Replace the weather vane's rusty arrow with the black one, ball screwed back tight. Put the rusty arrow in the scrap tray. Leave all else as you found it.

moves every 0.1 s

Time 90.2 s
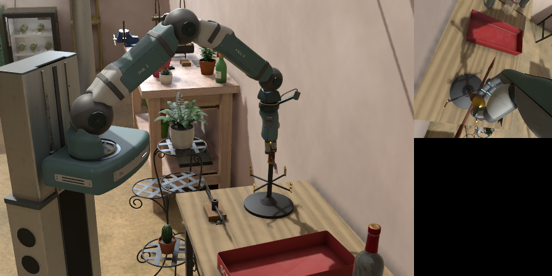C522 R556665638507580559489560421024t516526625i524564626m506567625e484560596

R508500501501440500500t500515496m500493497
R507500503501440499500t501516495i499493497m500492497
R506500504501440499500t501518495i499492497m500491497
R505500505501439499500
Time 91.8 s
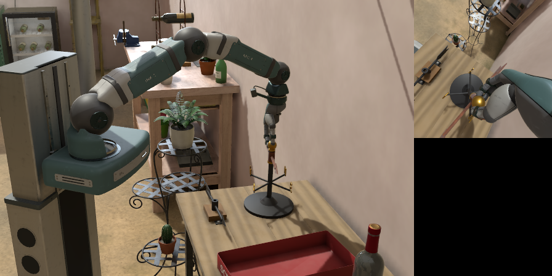C522 R556664641510580441488560579023t517527624i524564625m507566625e488573605

R494500496499440501500
R494500494499440501500
R496500493500440500500
R497500492500440500500
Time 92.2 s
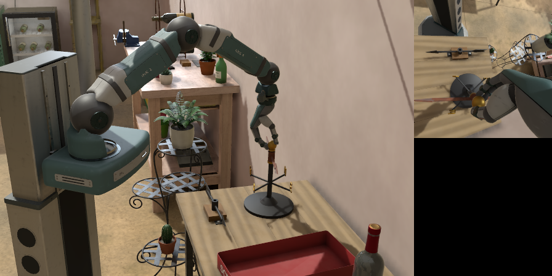C522 R555664640552580469432560542023t517527624i524564625m506566625e483565604

R499500491499440501500
R501500492499444501500t497517495
R502500493500450501500
R502500495500468500500
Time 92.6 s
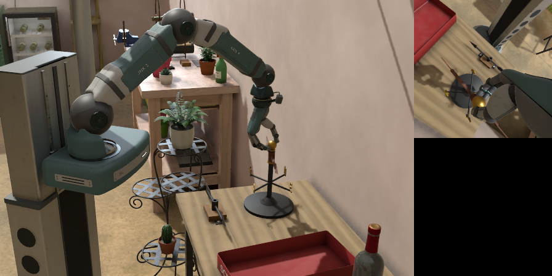C522 R555664639558580515423560481023t515527624i524564625m506567625e481560600

R501500498500487500500
hold
hold
R501500500500502500500t499513497i499494499m500493498
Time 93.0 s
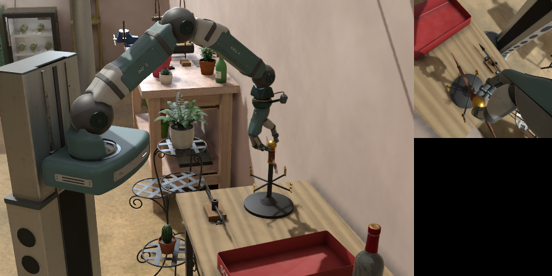C522 R555664639556580521425560472023t515527624i524564625m506567625e481559600

R501500500500503500500t500504499i500498499m500498499
R501500500500504500500t500499500i500501500m500501500
R500501501500507500500t500497500i500503500m500503500
R499500503500523500500t500496500i500504500m500504500
